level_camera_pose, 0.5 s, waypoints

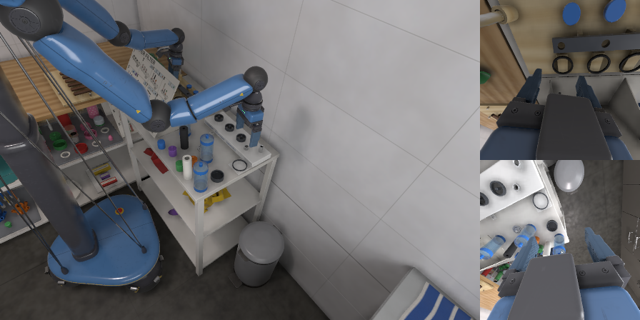R 94 662 764, 0 100 0, 46 0 -89, 94. L -283 828 1382, -16 99 -7, 41 0 -91, 70. Base. Camera 931, 8 72 69, 99 -11 0
R524665441500600500546500411094 L429707596484599493541500409070 B500500500

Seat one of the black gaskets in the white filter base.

R523665441 L414707604484598491549500413070 B499490452
